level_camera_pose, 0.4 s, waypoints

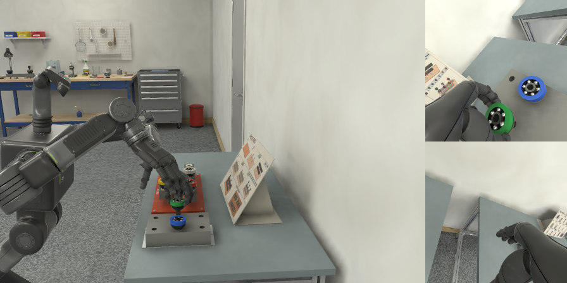R -135 386 951, 0 100 0, 92 0 -40, 96, tips 15 -12 123, 21 106 124, 4 106 125, -13 107 122, -28 104 102. L -131 587 1322, 0 100 0, -97 0 26, 48, tips 15 -14 124, 24 -77 125, 6 -77 125, -10 -40 60, -21 -40 54. Base. Camera 706, 0 26 97, 100 1 0
R466596488500600500592500460096t500500500i500500500m500500500r500500500l500500500 L467647581500600500403500526048t500500500i500500500m500500500r500500500l500500500 B500500500

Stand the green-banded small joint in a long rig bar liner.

L470625588500600500403500526033t501473494i498514497m500515496r500499497l500499498
